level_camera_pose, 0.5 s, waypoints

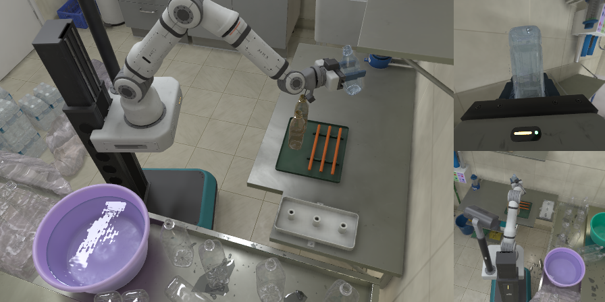R 348 786 941, 95 9 29, -30 9 95, 49. Camera 1892, -6 78 63, 100 8 0
R587697485595509529470509595049

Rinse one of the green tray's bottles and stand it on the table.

R588709529583514554444516582046
